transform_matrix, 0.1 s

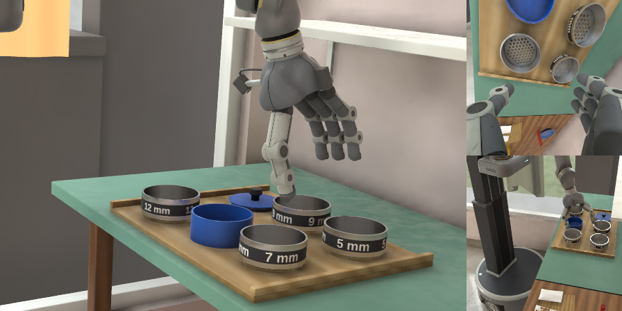R 591 -45 167, 34 -1 -94, 80 53 29, 118, tips 0 -72 177, 30 70 178, 0 70 178, -30 70 178. Camera 96 -1085 427, 32 92 -22, 95 -32 7
matrix: -0.495 0.800 0.339 0.591 0.849 0.528 -0.006 -0.045 -0.184 0.285 -0.941 0.167; gripper: 0.118; thumb: 0.000 -0.072 0.177; index: 0.030 0.070 0.178; middle: 0.000 0.070 0.178; ring: -0.030 0.070 0.178

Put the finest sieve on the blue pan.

matrix: -0.578 0.749 0.324 0.613 0.765 0.636 -0.107 -0.027 -0.286 0.186 -0.940 0.160; gripper: 0.119; thumb: 0.000 -0.072 0.176
